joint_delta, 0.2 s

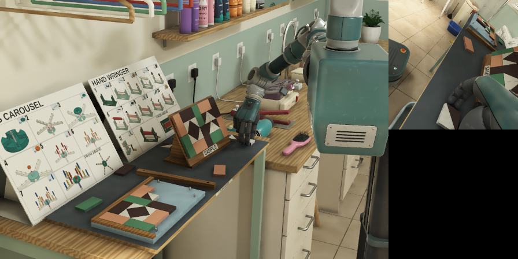R joints 60 95 -106 61 156 -72 -131, 245 -600 906, 1 1 -100, 37 93 1, 46, tips 15 16 124, 24 77 125, 7 78 125, -10 40 66, -21 39 59. Torso joints 789. Base. Camera 245 1249 1609, 10 -93 -34, -99 -11 1

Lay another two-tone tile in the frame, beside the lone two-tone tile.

R497492491490514496489494t500504500i500496500m500496500r500500499l500500500 B500500500
